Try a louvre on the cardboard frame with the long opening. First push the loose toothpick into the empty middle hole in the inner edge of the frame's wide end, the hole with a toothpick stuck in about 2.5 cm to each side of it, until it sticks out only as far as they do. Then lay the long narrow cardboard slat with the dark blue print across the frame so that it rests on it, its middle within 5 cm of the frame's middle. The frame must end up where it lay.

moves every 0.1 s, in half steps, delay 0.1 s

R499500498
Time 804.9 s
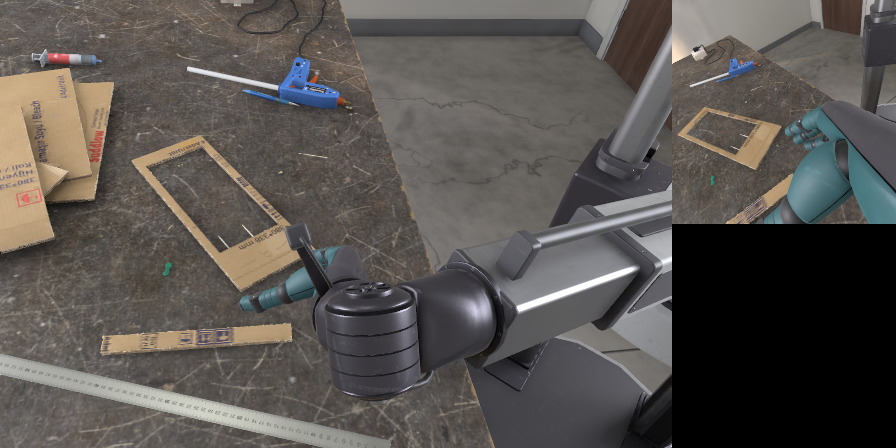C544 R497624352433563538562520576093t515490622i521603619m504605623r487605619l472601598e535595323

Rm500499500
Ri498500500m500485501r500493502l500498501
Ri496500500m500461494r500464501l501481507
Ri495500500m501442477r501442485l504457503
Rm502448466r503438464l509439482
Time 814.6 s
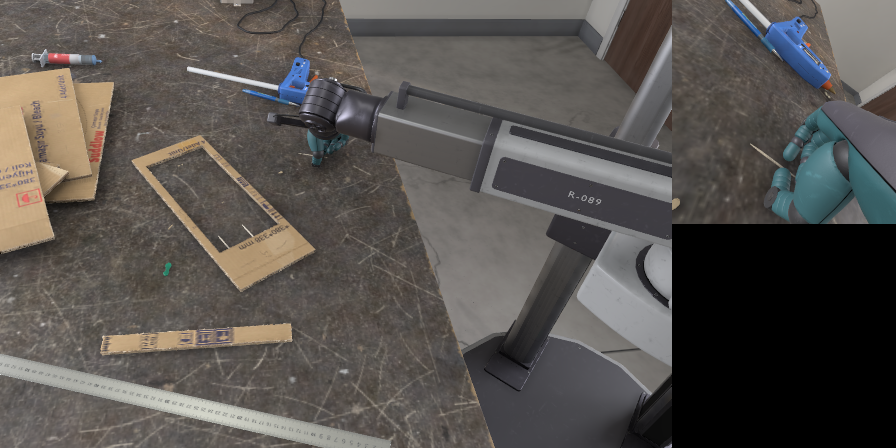C544 R505680478499600500514500599000t518535603i519560603m506536587r491531579l482532571e528629441

hold
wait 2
Rt500504500i501497500
Rt500505500i501496500
Ri501496499
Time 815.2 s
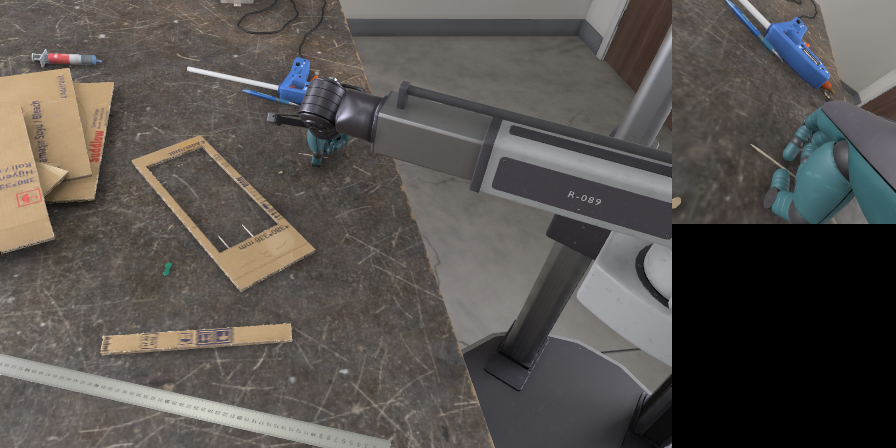C544 R505680478500600500514500599000t518535604i519560604m506536587r491531579l482532571e528629441

Rt500503500i500496499
R501502497i500495499
Rt500502500
R499502498t500502500
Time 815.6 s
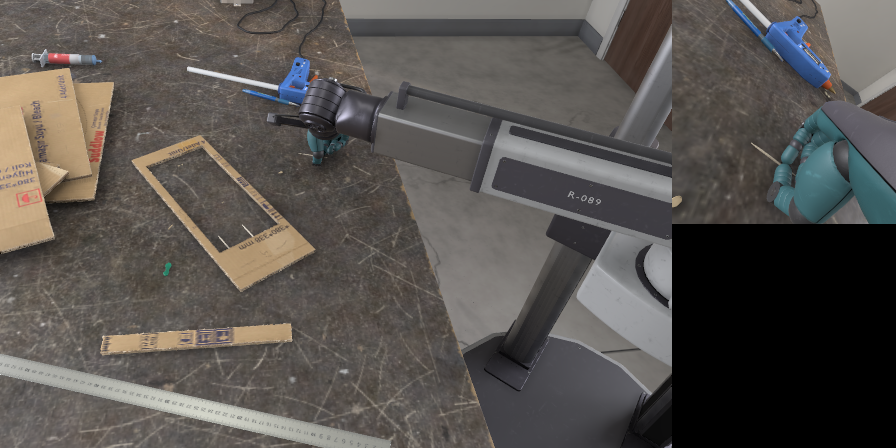C544 R505680478500600500514500599000t518540604i519554603m506536587r491531579l482532571e528629441

R499504498t499502500
Rt500502500
Rt500503501
hold
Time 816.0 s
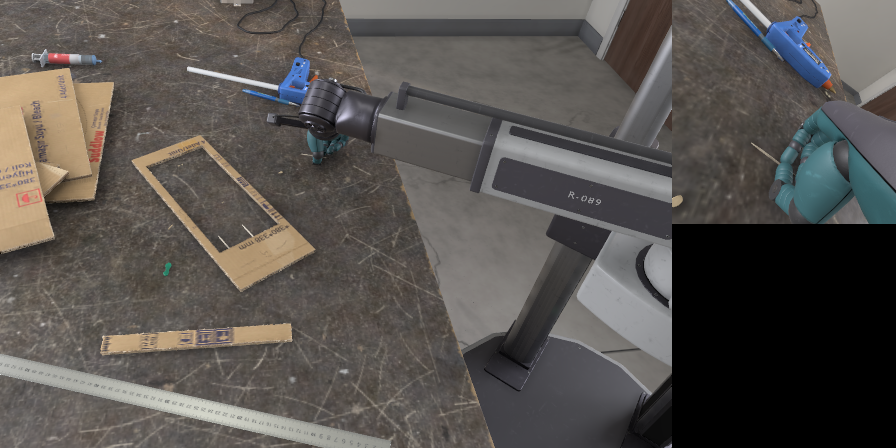C544 R505680478499600500514500599000t518541603i520553603m506536587r491531579l482532571e528629441

hold
R500504500t500498500i500499499
Rt500503497i501495496m500500499r500500498l501500499
Rt502510493i503489492m500499496r500499496l501499496
Rt503517488i504484487m500498496
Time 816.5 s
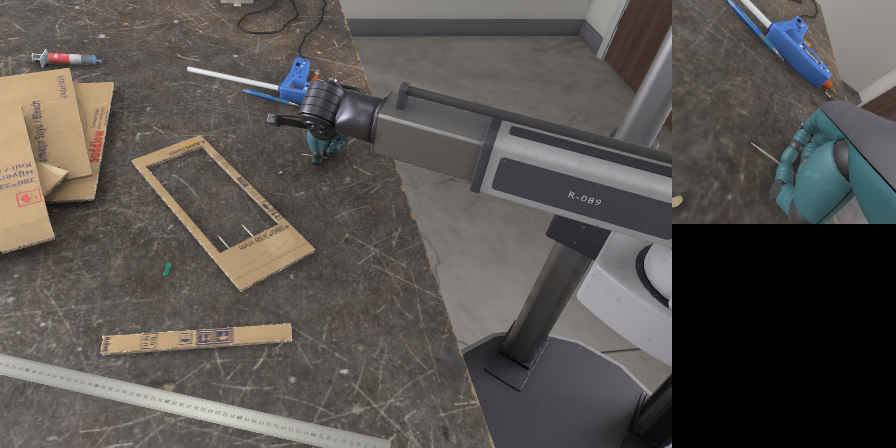C544 R505680478499600500514500599000t517541602i520552602m506536585r492531577l482532569e528630441

Rt503517488i504484487m500498496r500499496l502499496
R499504498t503518487m500498496r500499496l502500496
R499506498m500498496r500499496l502500496
Rm500499496r500499496l501499496
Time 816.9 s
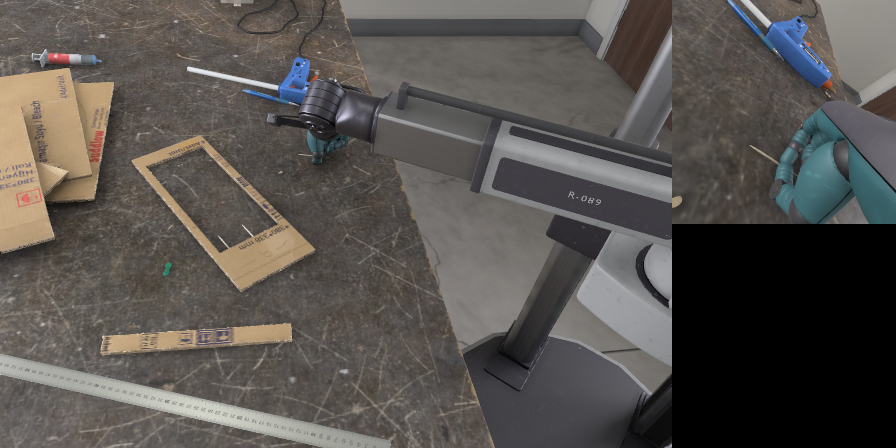C544 R505680478499600500514500599000t518541603i520551601m506533581r492530573l483531564e528630441

Rm500499496r500499496l500499496
Rm500499496r500499496l500499496
Rm500499496r500499496
R499502498m500499496r500499496l500500498
R499496498
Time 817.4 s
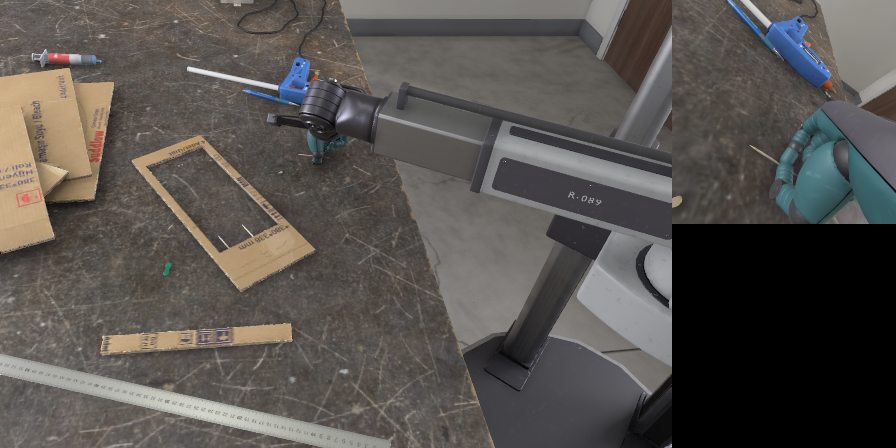C544 R505680478499600500514500599000t518541603i520551601m507532576r492528569l483530559e528630441

R499488498m500500497r500500497l500501499
R501478497
R501474497m500501498r500501498
R501476497m500501498r500501498
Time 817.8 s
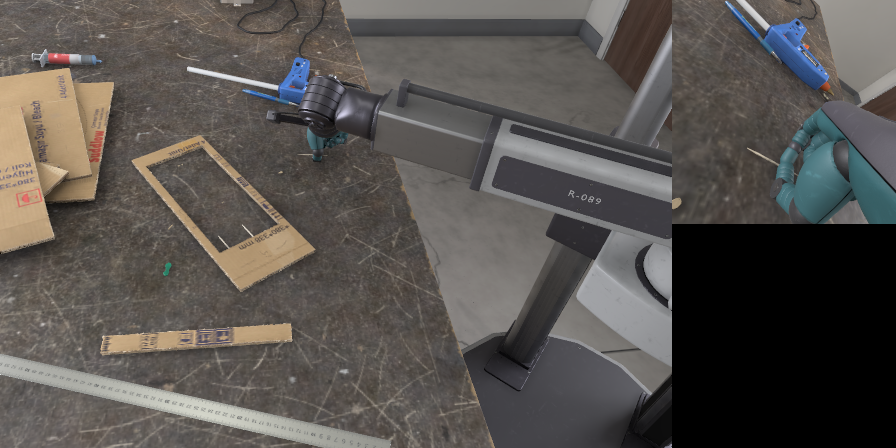C544 R505678478500600500514500599000t517542602i520551601m507532572r492528566l483531557e528628441

R500482500r500501498
Rr500500497
hold
hold
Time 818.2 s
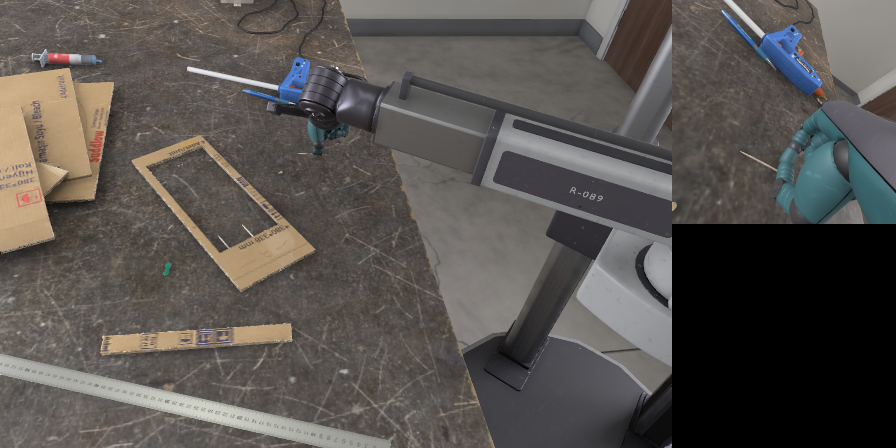C544 R505675478500600500514500599000t517542602i520551601m507533570r492529565l483531557e528625441

Rt503516489i504487489r500500499
Rt502508494i502494494m500500505r500500503l501499504
Rt501497500i500506501m500500509r499501506l500501509
Rt500490502i499513503m500503511r499502511l500500511
Rt500489503m500502508r499502509l499502510
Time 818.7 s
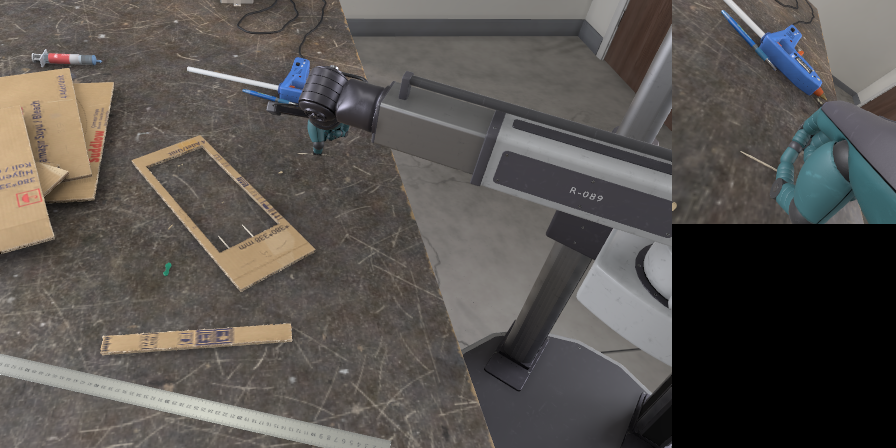C544 R505675478500600500514500599000t518542602i520552601m507532574r492529567l483531560e528625441

Rt500492502m500503509r500502506
Ri499503501r500501503
Rt500500499i499500500l500501502
hold
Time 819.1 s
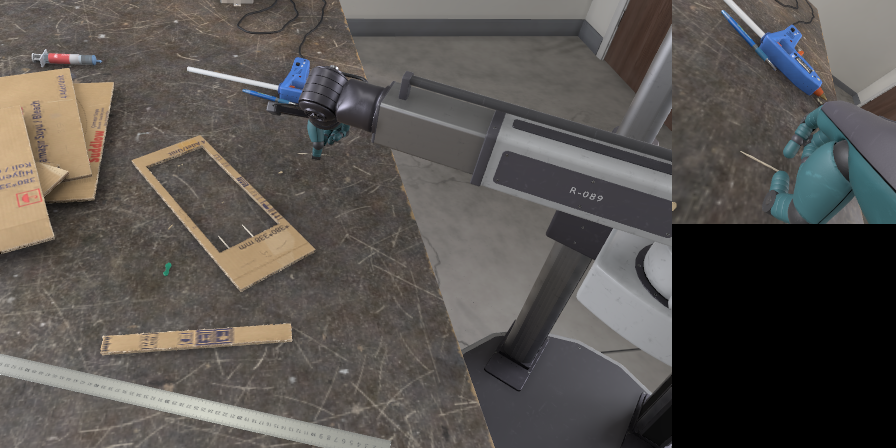C544 R505675478500600500514500599002t518532604i519564604m507535586r492531577l482532569e528625441

Rt500501500i500499500
Rl500500501
Rt500501500
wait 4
R499506496500494500500
R501512494499488498500
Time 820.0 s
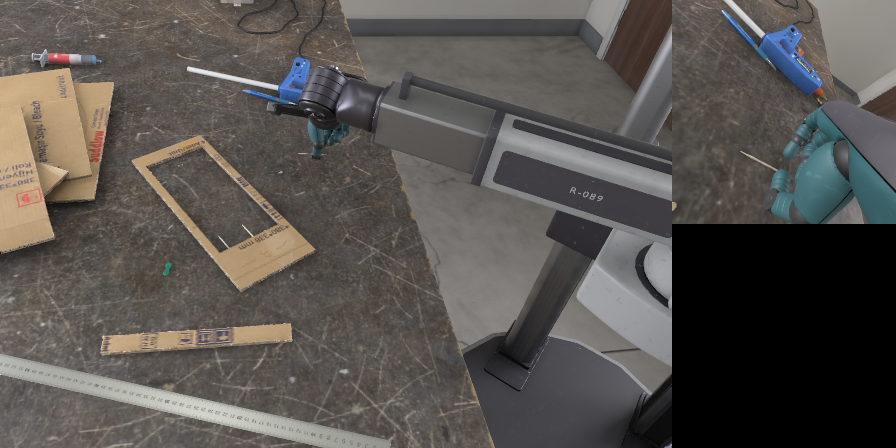C544 R505675478500600500513500599001t518533604i519563604m507536587r492531578l482532570e528625441

R502510496499490498500t500501500
R501506497500494500500
hold
hold
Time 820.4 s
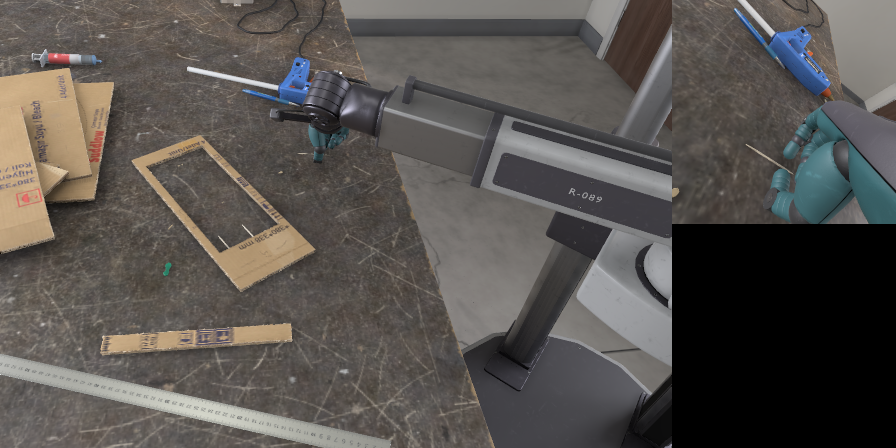C544 R505677478500600500507500600000t518534604i519563604m507536587r492531578l482532570e530626441

hold
R500502500500496500500
R498504501500490500500
R498508504501486502500
R498508504501490502500
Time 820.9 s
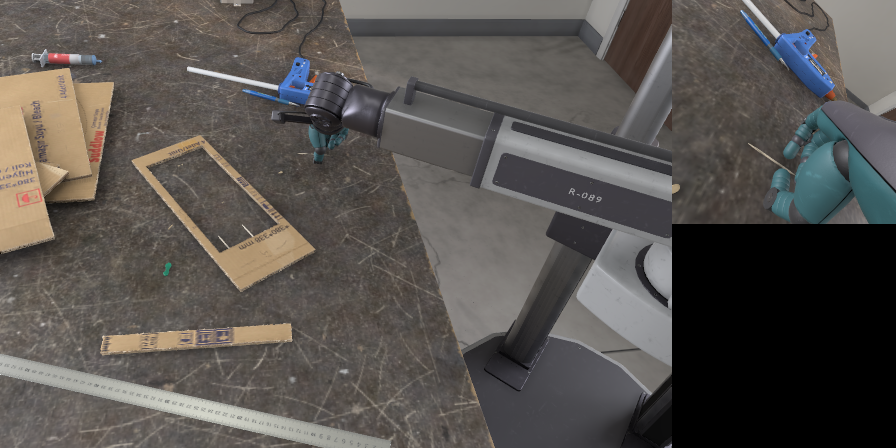C544 R505678478500600500502500600000t518534604i519563604m507536587r492531578l482532570e531627441

R499506503
R499504503
R499504503
R501504502
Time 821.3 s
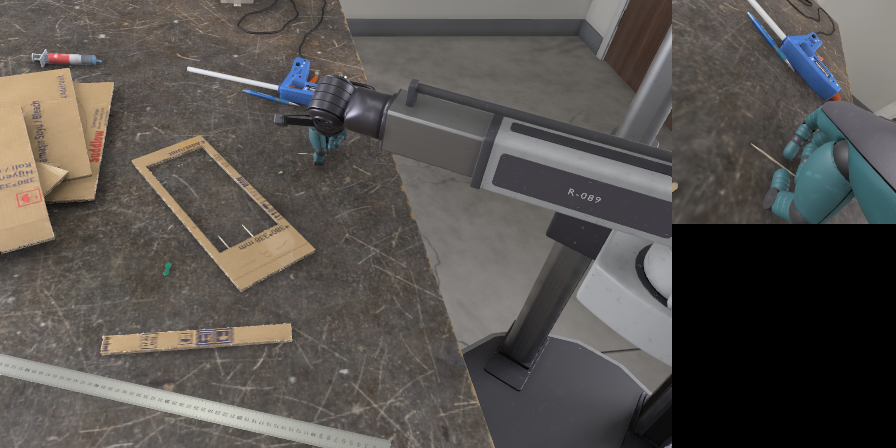C544 R505680479500600500499500600000t518534604i519563604m507536587r492531578l482532570e532629442

R501504502
R501504502
R501498497
Ri499501501
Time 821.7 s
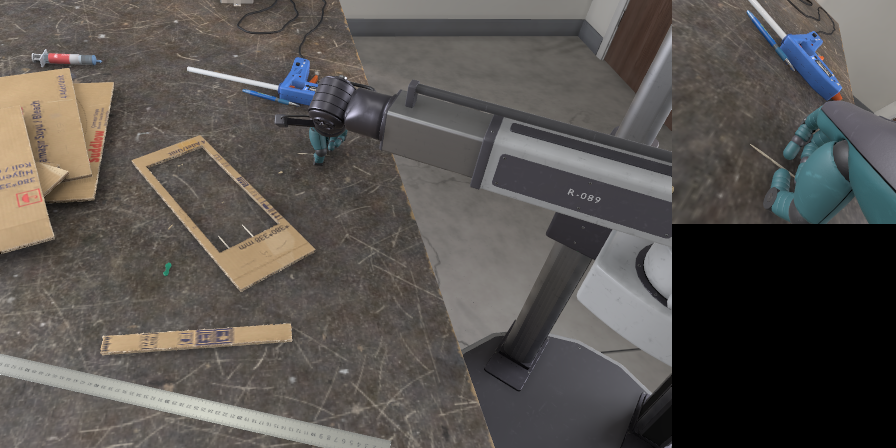C544 R505680480499600500499500600000t518534604i519562603m507536587r492531578l482532570e532629442

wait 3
Ri500500501
Rt500501500
Rt500505500i501497499
hold
Ri501497499
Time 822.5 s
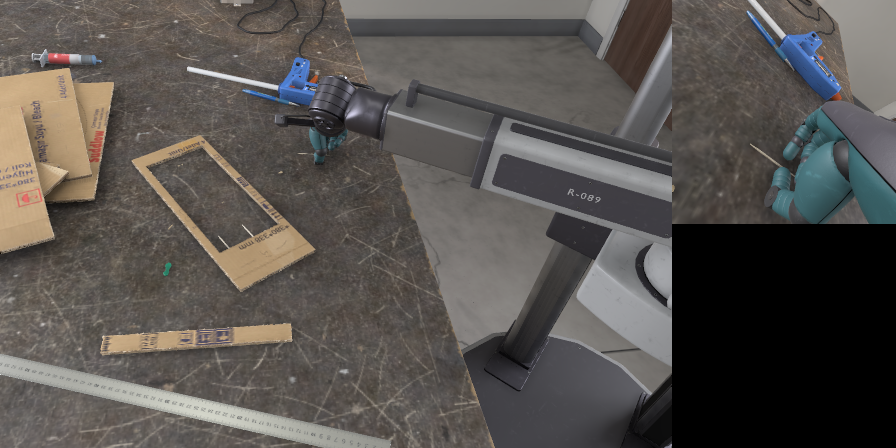C544 R505680480500600500499500600000t518537604i519561604m507536587r492531578l482532570e532629442

Ri500497499
Ri500497500
Rt500501500i500497500
Rt500502500i500497500
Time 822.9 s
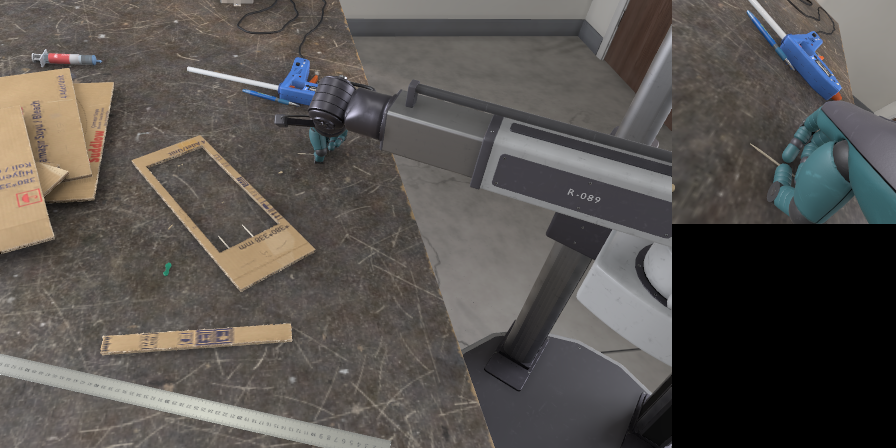C544 R505680480500600500499500600000t518540604i519557603m507536587r492531578l482532570e532629442

R499500498t500502500i501496499
R499502498t500502500
R499504498t500502500i500498499
hold
hold
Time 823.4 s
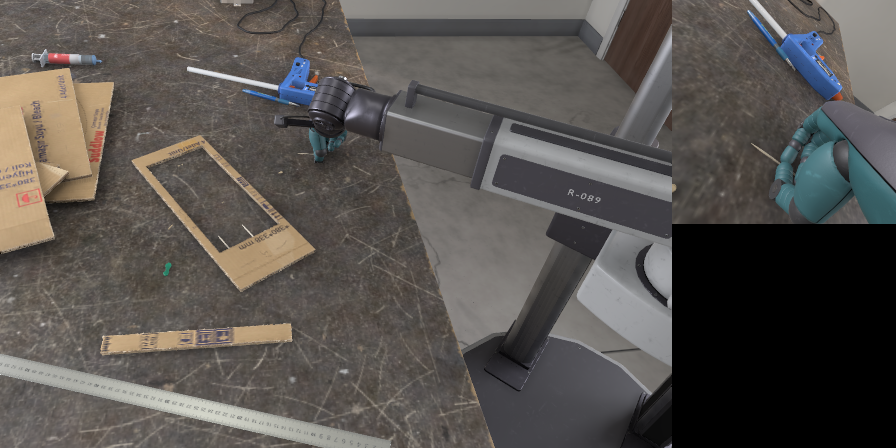C544 R505680480499600500499500600000t518542603i520554603m507536587r492531578l482532570e532629442

Rt500502501
hold
R502504499t500499499i500498499
Rt501505496i501493496m500499497r500499497l501499498
Rt502511491i503487491m500498496r500499496l501499496
R499504498t503517488i504484487m500498496r500499496l502499496
Rm500498496r500499496l502500496
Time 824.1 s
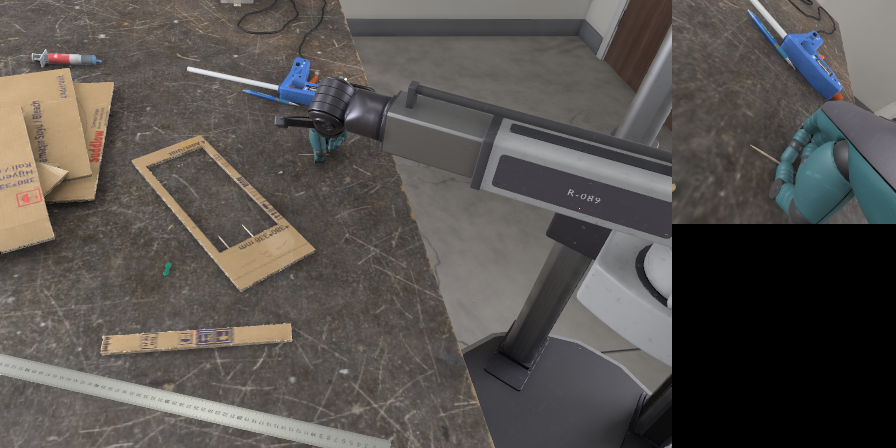C544 R505680480499600500499500600000t518542602i520553602m507535585r492531576l482532568e532629442

Rt503518487m500498496r500499496l502500496
Rm500498496r500499496l501499496
Rm500499496r500499496l501499496
Rm500499496r500499496l500499496
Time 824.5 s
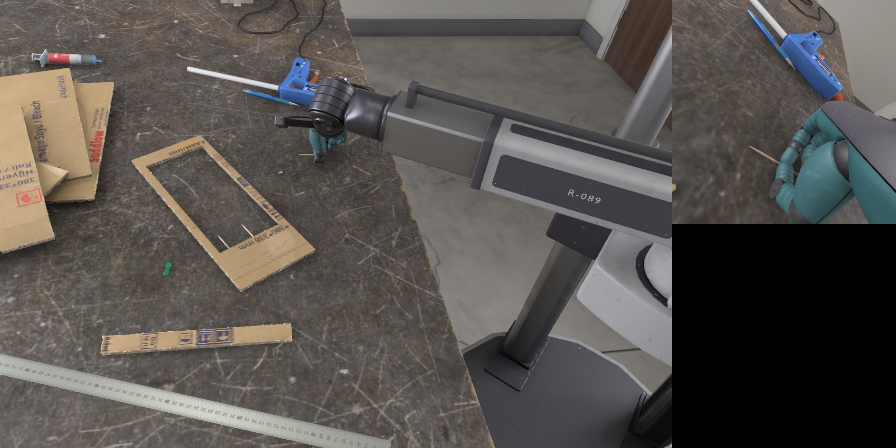C544 R505680480499600500499500600000t518542603i520551601m507533580r492529572l484531563e532630442

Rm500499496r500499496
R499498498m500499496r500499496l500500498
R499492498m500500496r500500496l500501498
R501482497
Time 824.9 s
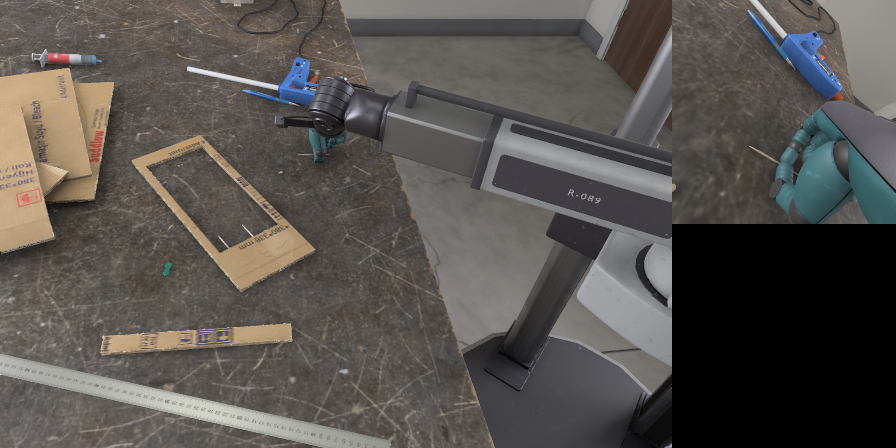C544 R505680480499600500499500600000t518542603i520551601m507531575r492528568l483530559e532629442

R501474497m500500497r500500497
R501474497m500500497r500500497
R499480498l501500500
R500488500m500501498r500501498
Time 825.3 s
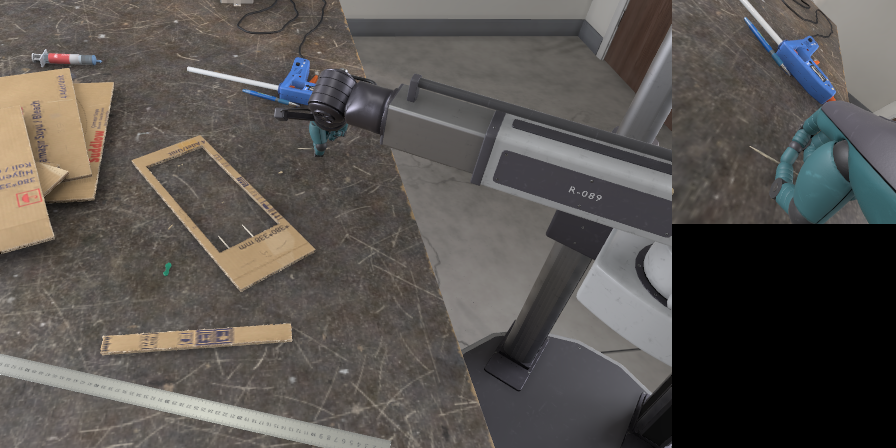C544 R505676480499600500499500600000t518543602i520551601m507532572r492528565l483531557e532626442

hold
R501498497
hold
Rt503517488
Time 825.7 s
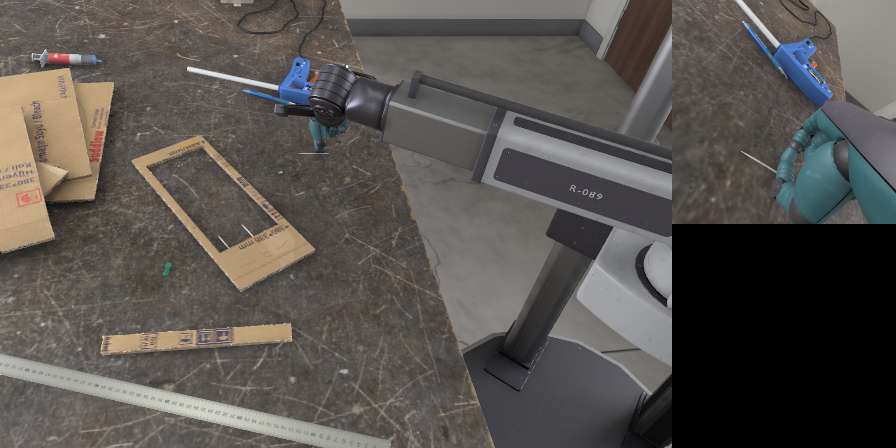C544 R505675480500600500499500600000t518543602i520551601m507533570r492529564l483531556e532625442

Rt502511492i502491493m500500503r499500502l500500502
Rt501500499i500502500m500501510r499501507l500500505
Rt500491503i499511503m499503514r499500509l499501512
Rt499490503i498512503m499503512r499502510l499500508
Rt500492503i499509503m499503508
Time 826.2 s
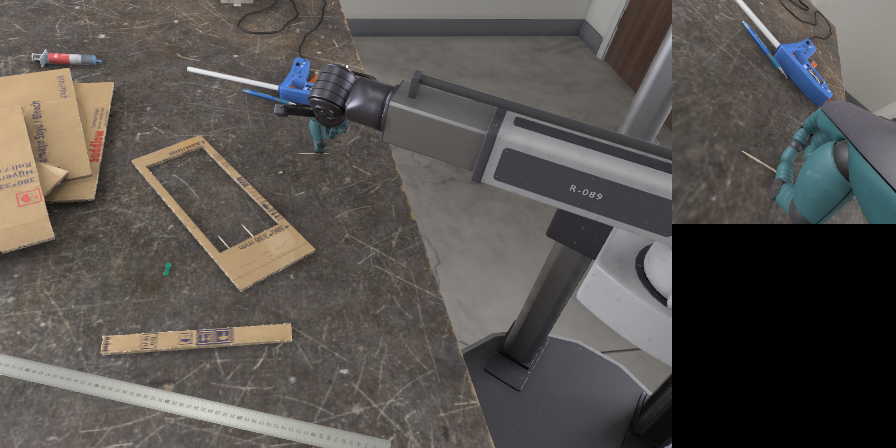C544 R505675480500600500499500600000t518541603i520554602m507533578r492529571l483531562e532625442

Rt500496500m500501503r500501503l500501502
Rt500499499i499501500m500501502r500501502l500501505
Rt500500499
Rl500501502
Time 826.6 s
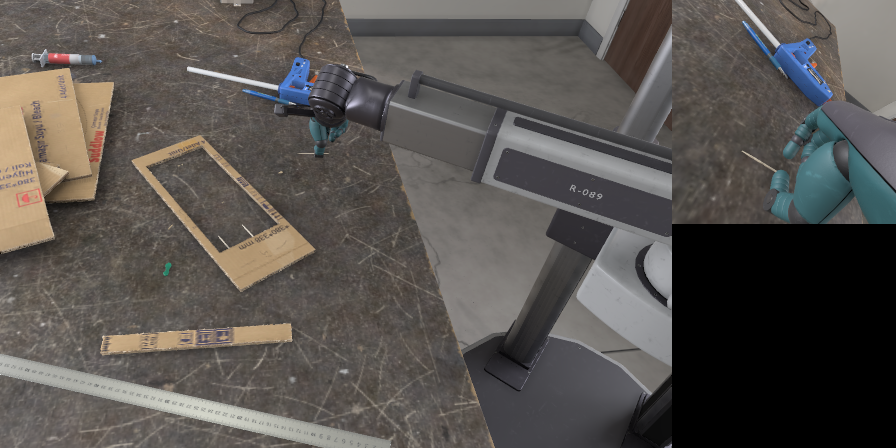C544 R505675480500600500499500600001t518533605i519563604m506536586r491531577l482532568e532625442

Rm500500501l500501501
Rt500501500
hold
R499500498500498500500
R501502497500494500500
R502506499500490500500
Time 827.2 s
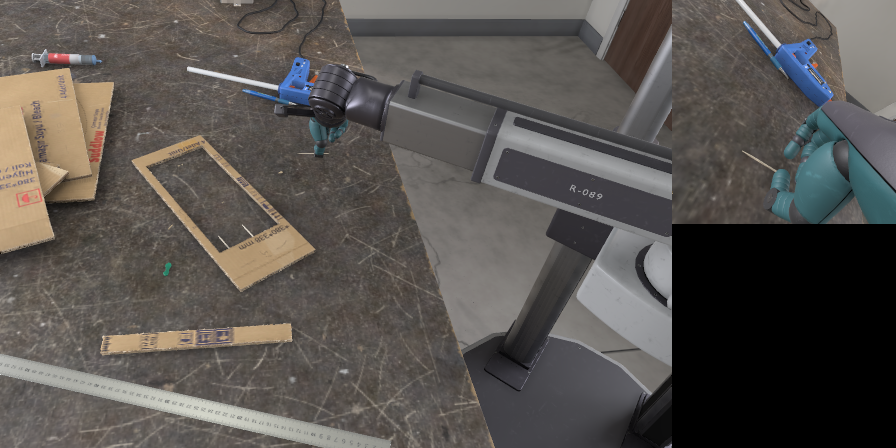C544 R504675480500600500498500600001t518534604i518563604m506536587r491531578l482533570e532625442

R502508499500486500500
R499508498500484500500
R501506497500488500500
R501504497
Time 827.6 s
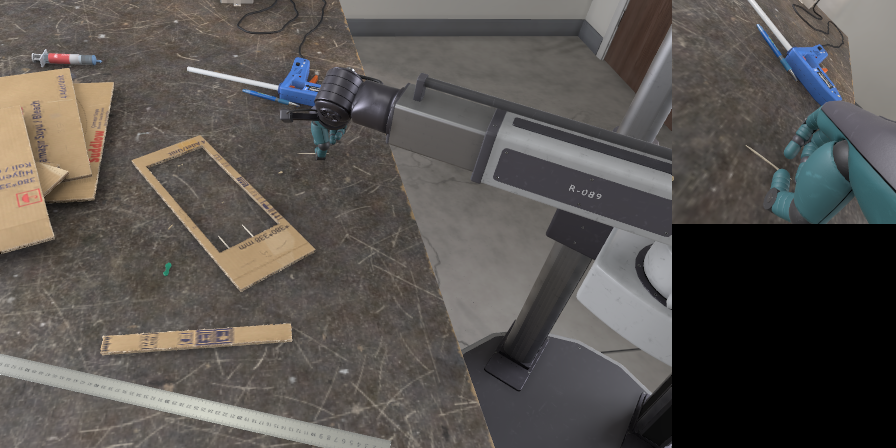C544 R505677480500600500488500599001t518534604i518563604m506536587r491531578l482533570e534626443

R501502497500498500500
R499500498
hold
hold
hold
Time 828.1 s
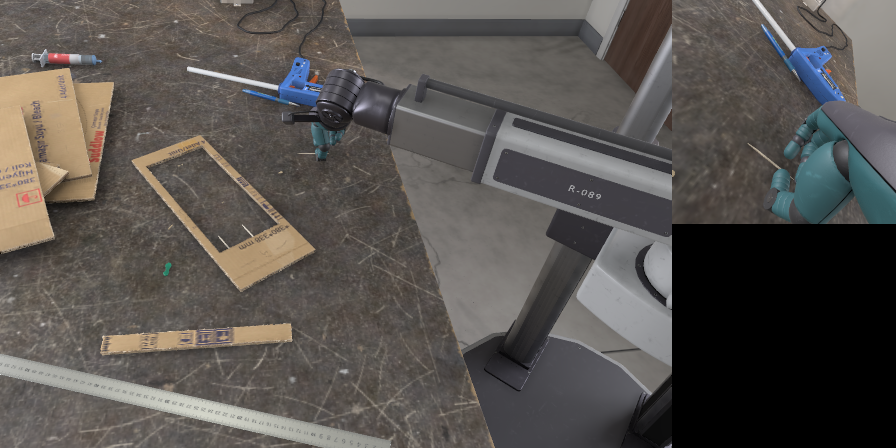C544 R505677480500600500487500599001t518534604i518563604m506536587r491531578l482533570e535627443

R500506500500504500500
R499512503500508500500
R498512504
R498510501
R501508497
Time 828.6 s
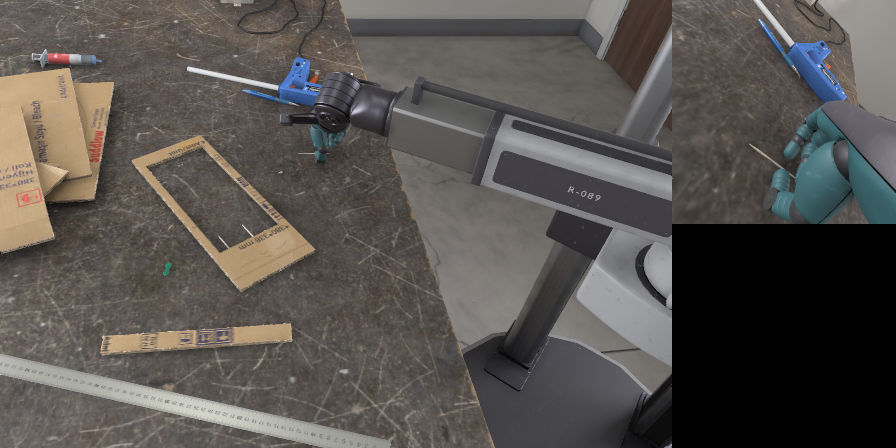C544 R505679481500600499490501600001t518534604i518563604m506536587r491531578l482533570e534628443

R501504497
R501504497i500501501
Rt500504498i500497499m500499498r500499497l501499499
R499502498t501508496i501493497m500498496r500499496l501499496
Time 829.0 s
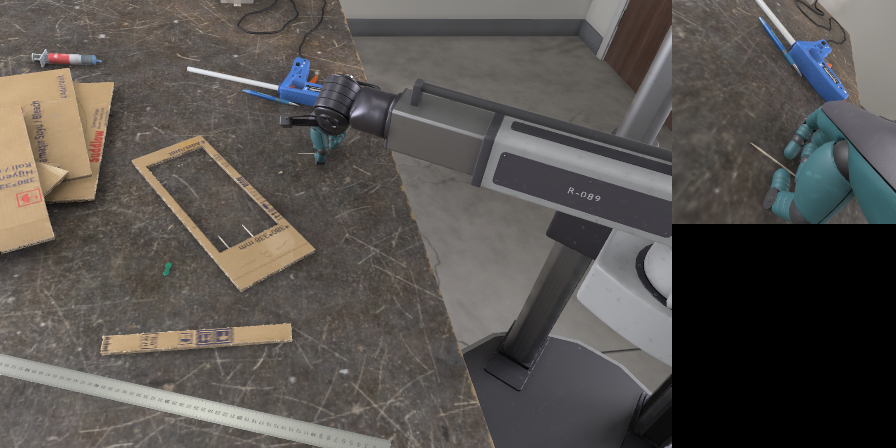C544 R505680481500600500490500600000t518534604i518563603m506536587r491531578l482533570e534629443

Rt501510495i502491496m500498496l502499496
Ri501493497m500498496r500499496l502499496
R501498497t499493503i499504503m500501503r500501502l500501504
Rm500501503l500500504
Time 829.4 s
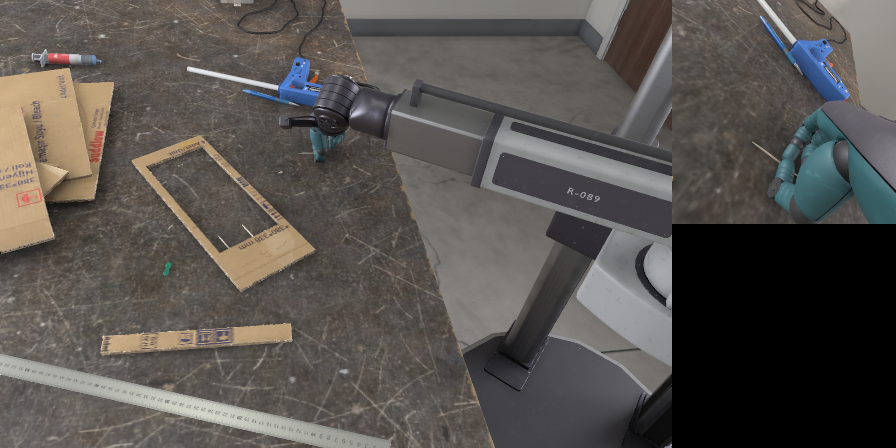C544 R504681481500600499490501600000t518543600i520555600m506534582r491530575l483531565e534629443

Ri499506504r500501503
Rm500502502l500501502
Ri499504502m500501501
Rt500499501i499504503
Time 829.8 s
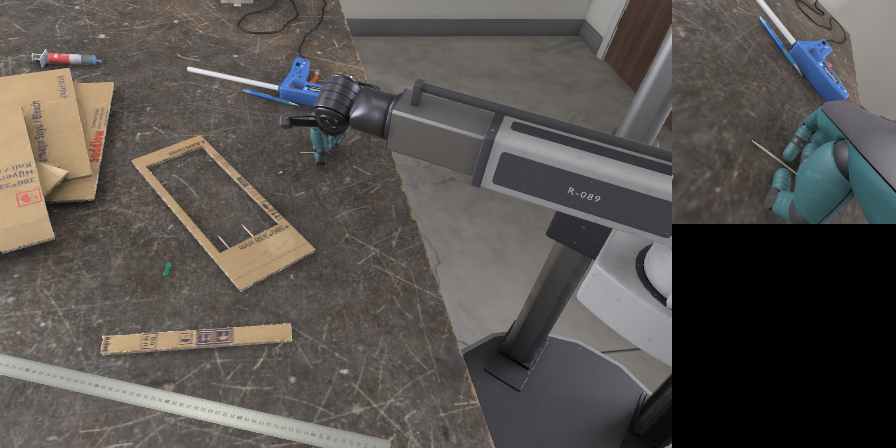C544 R505680480500600499490501600000t517534603i519560603m506536587r491532578l482532570e534629443

Ri499504503
R499504498i499504503l500500501
hold
Ri498505503
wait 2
Rt500503500i500499501
Rt500505500i500497500
Ri500496500
hold
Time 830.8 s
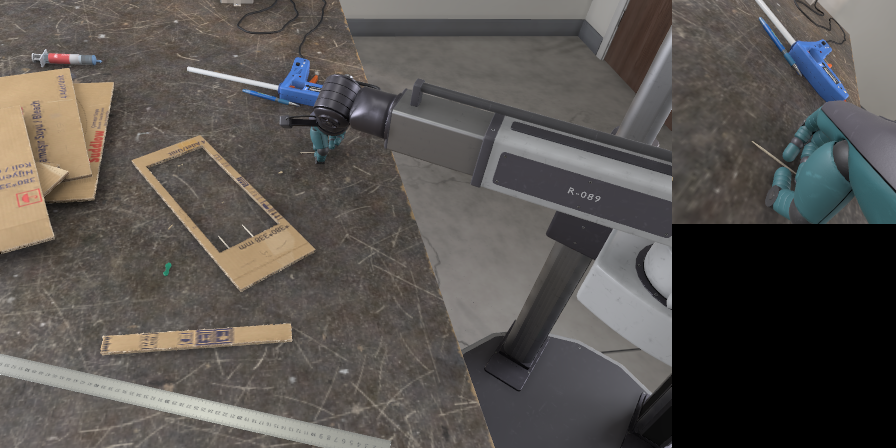C544 R505680481500600500490500600000t517538604i519558603m506536587r491532579l482532570e534629443

Rt500502501i500496500
Ri500496500
Rt500502501
R500504500t500502501
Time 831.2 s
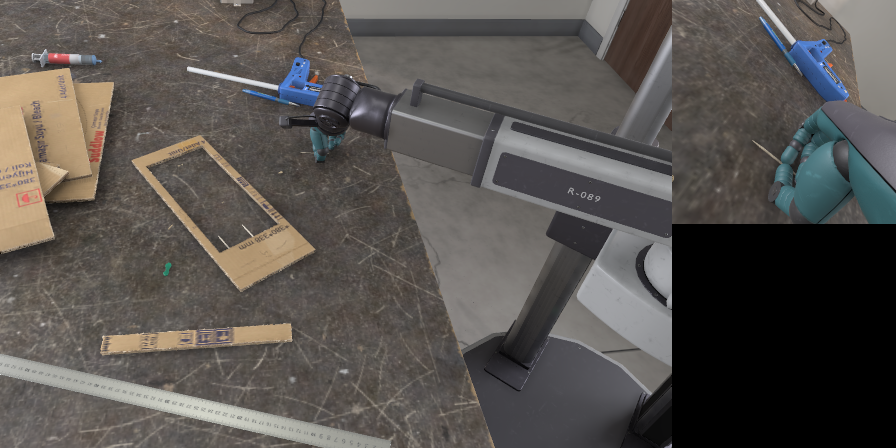C544 R504680480500600499490501600000t517540603i520554603m506536587r491532579l482532570e534629443

Rt500502500
Rt500503500
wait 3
Rt501499500i501498499
Rt501501498i501496497m500499497r500499496l501500498
Rt501502498m500498496l501499496
R501504497m500498496r500499496l502499496
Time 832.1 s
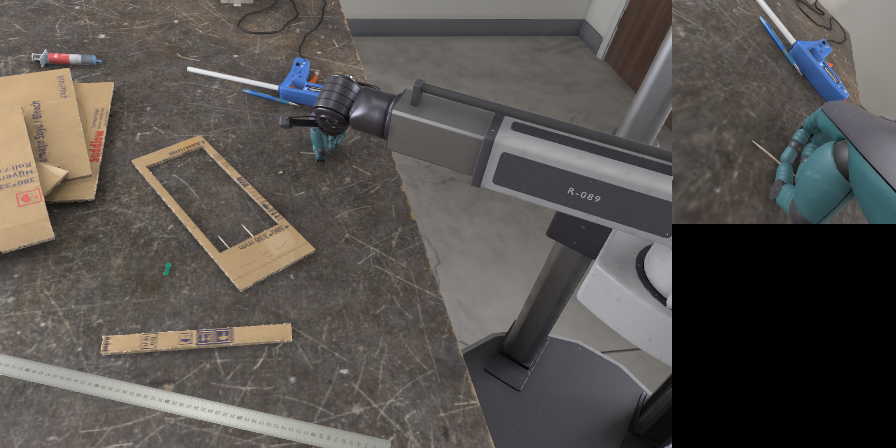C544 R505680481500600499490501600000t517541603i520552602m506536586r491531578l482532570e534629443

Rm500498496r500499496l501499496
Rm500498496r500499496l501499496
Rm500499496r500499496l501499496
Rm500499496r500499496l501500497
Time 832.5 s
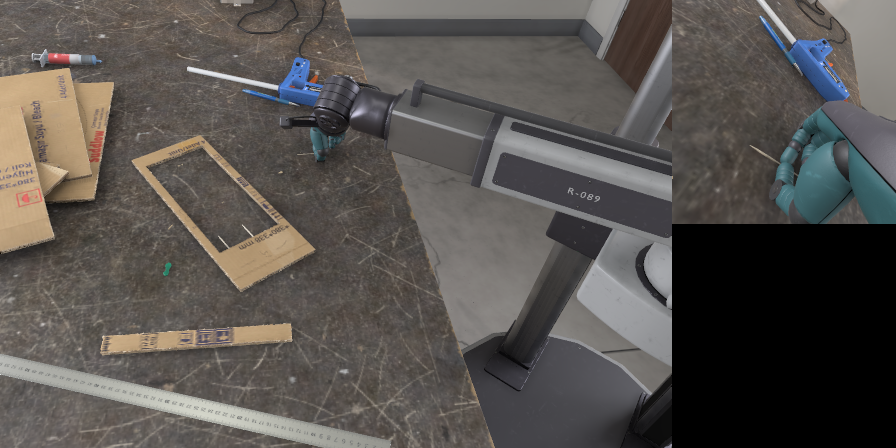C544 R505681481500600499490501600000t517541602i520552602m507533580r492530573l483530563e534629443

Rt501507497i501493496r500499496
R499504498t502513492i503488491m500500497r500499496l500501499
Rt503518488i504484487m500500497r500499496l500501499
Rm500499496r500499496l500500498
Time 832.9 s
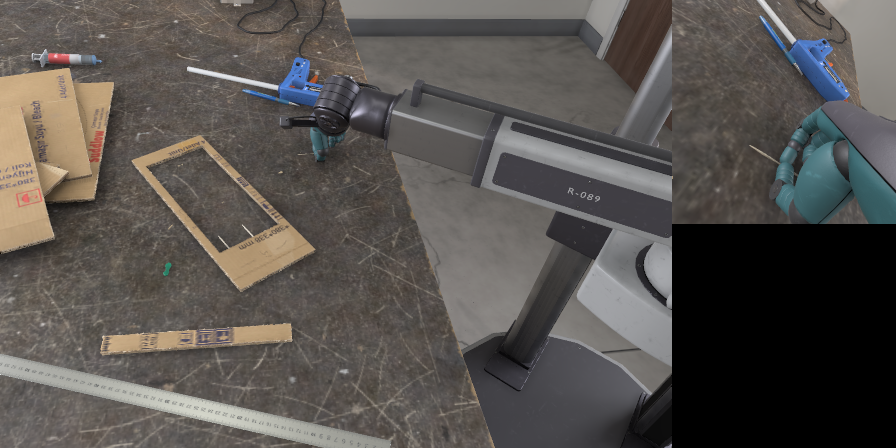C544 R505681481500600499490501600000t517541602i520552602m507533576r492529569l483531560e534629443

R501506497m500499496r500500496l500500498
Ri503486489
Rm500500497r500500497l501500499
Rt503518487r500500497
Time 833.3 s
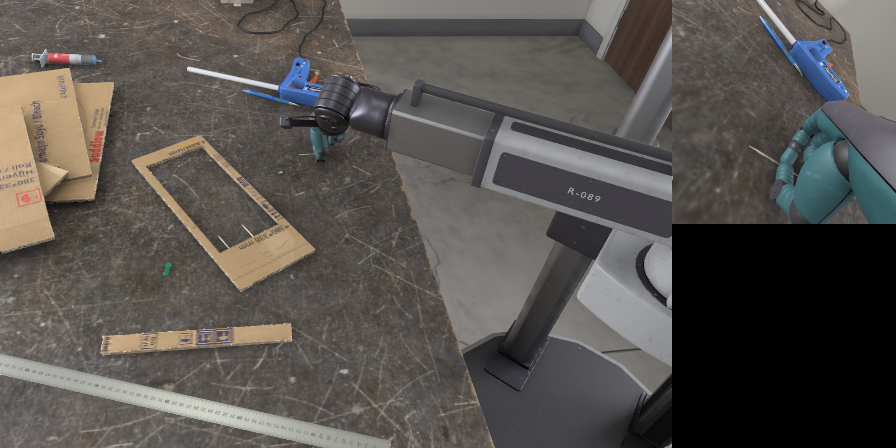C544 R505680481500600499490501600000t517541603i520550601m507532572r492528566l483531558e534629443

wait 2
R499502498
R499498498
R501492497t503519487i503486488m500501499
R501486497
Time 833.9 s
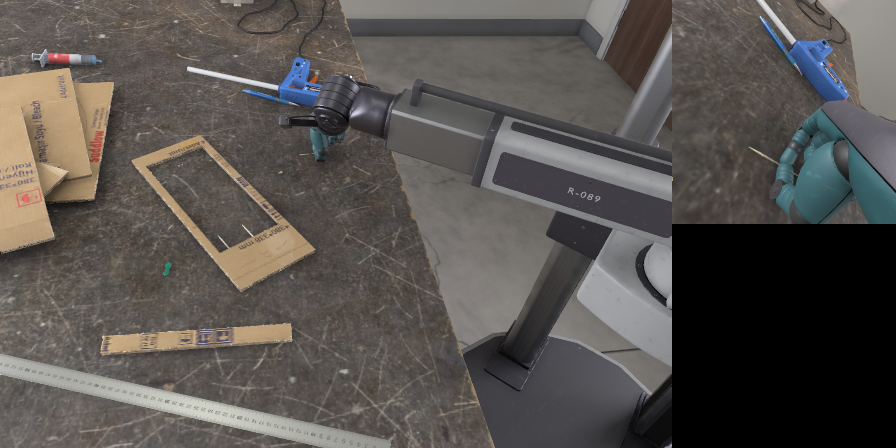C544 R505680481500600499490501600000t517541603i520550601m507532571r492528565l483531557e534629443

R501482497
R499480498i504485487
R499480498
R501482497
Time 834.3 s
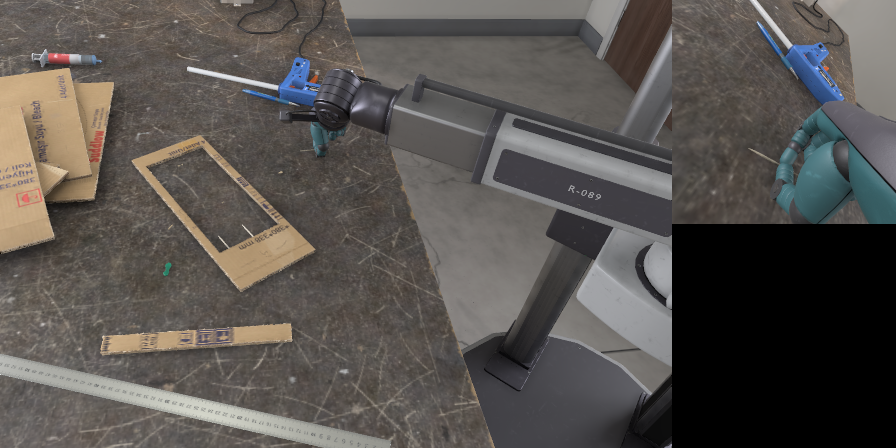C544 R505677481500600499490501600000t517542604i520550601m507533570r492528565l483531557e534626443

Rt504519486
R499496498
hold
hold
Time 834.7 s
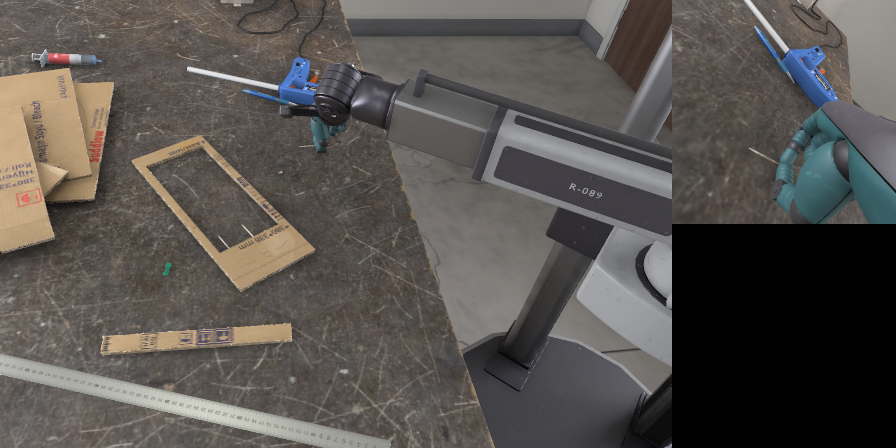C544 R505675480500600499490501600000t517542604i520550601m507533570r492528565l483531557e534625443

R489494483
R476488463
R461482445
R454480435500496500500
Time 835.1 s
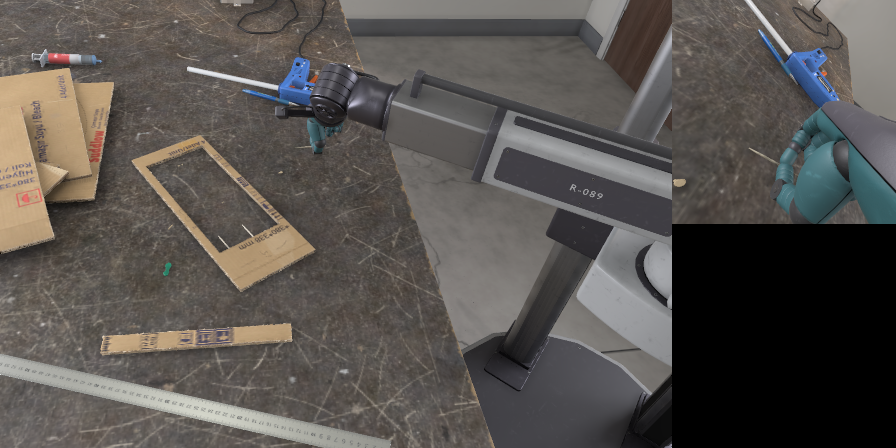C544 R501673476500600499490501600000t517542604i520550601m507533570r492528565l483531557e530623438

R458484441500484500500
R467490455500474500500
R475494466500468500500
R480498470500466500500
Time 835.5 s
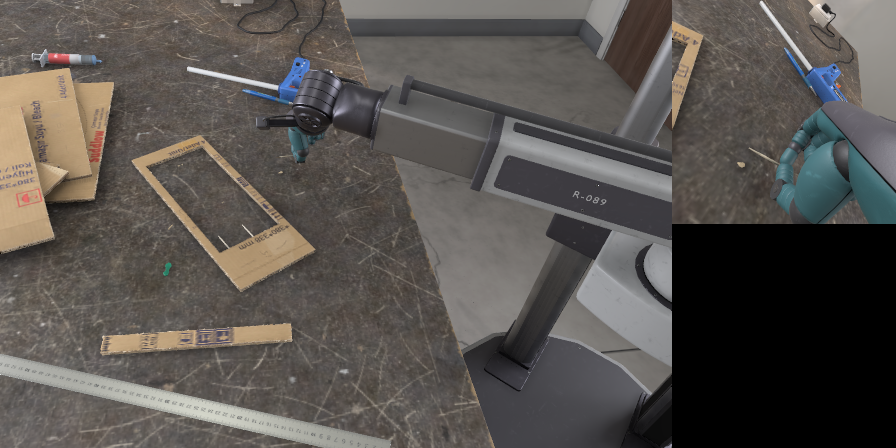C544 R494671466500600500480500598000t517542604i520550601m507533570r492528565l483531557e526621432

R482500473500464500500
R482500473501462502500
R482500473501462502500
R482500473500464500500
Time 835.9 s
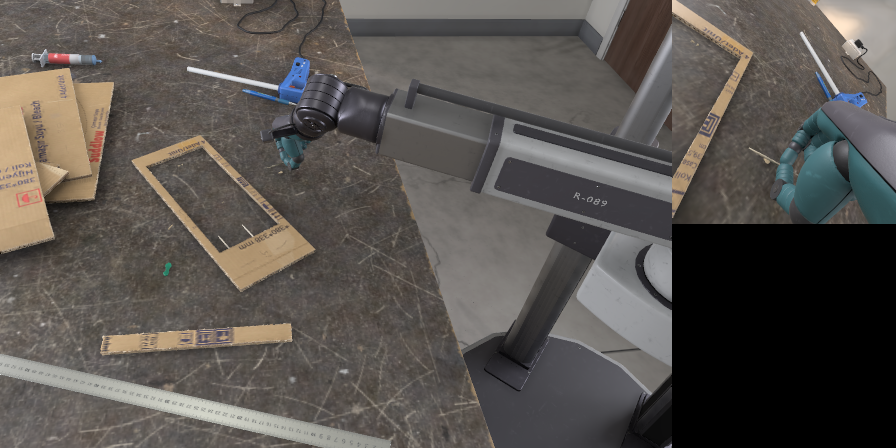C544 R489671459501600501452500588000t517542604i520550601m507533570r492528565l483531557e529621429

R482498473498464501500
R479498473498462501500
R482500473501462502500
R482500473501464502500
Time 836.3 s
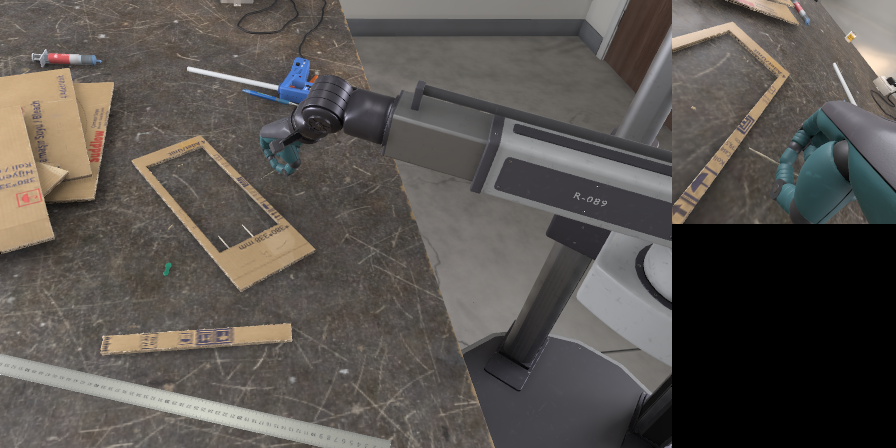C544 R485671454501600501430500572000t517542604i520550601m507533570r492528565l483531557e531621429

R482500473500464500500
R481500474500464500500
R482500473498464501500
R482498473498462501500
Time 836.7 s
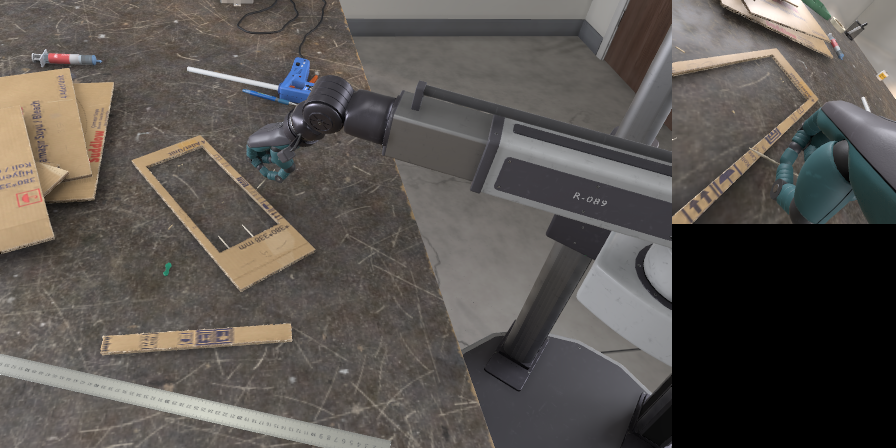C544 R482671449501600502416499554000t517542604i520550602m507533570r492528565l483531557e531622429

R482498473500462500500
R481500472500462500500
R481500472498464501500
R481500474498464501500
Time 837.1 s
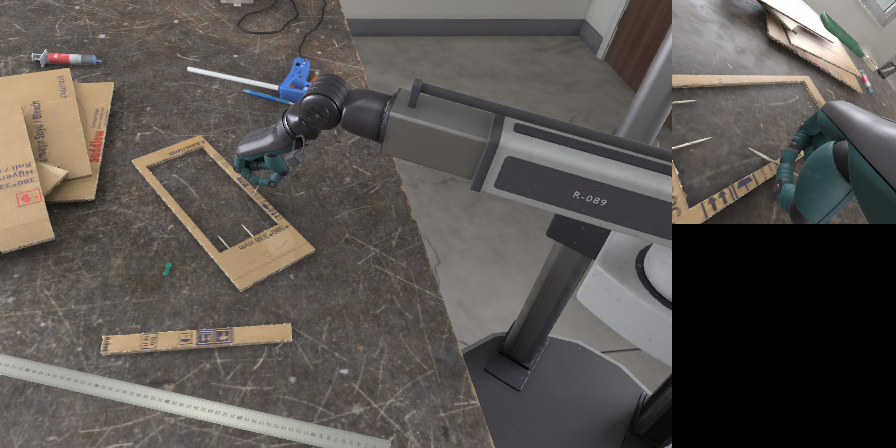C544 R478671444500600502404500529000t517542604i520550602m507533570r492528565l483531557e529621431

R482500473500464500500
R481500472500462500500
R481498472500462500500
R482500473500464500500
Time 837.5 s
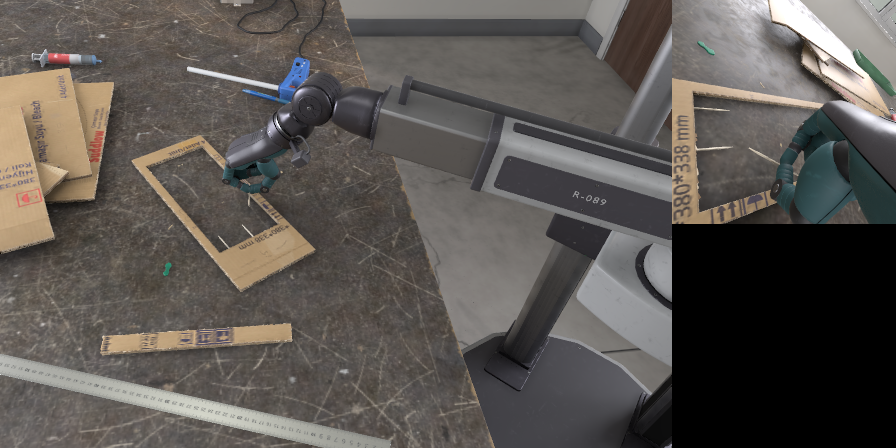C544 R474671439500600502400500503000t517542604i520550602m507533570r492528565l483531557e526622433

R482500473500464500500
R482500473498464501500
R481498472498462501500
R482500473500464500500
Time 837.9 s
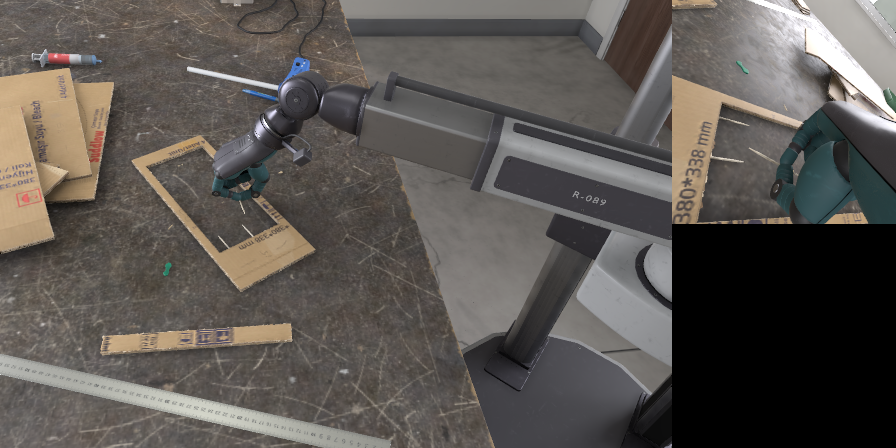C544 R470671433499600503403500476000t517542604i520550602m507533570r492528565l483531557e520622434

R483500475500466500500
R484504477499468498500
R489516483499478498500
R494530492500490500500
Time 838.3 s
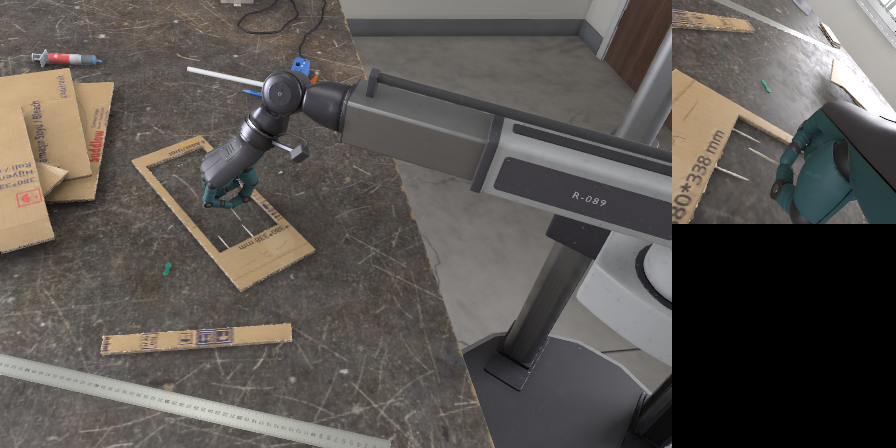C544 R467671428499600502412500452000t517542604i520550602m507533570r492528565l483531557e514622436

R498530497
R499520498
R499510498500500500500
hold
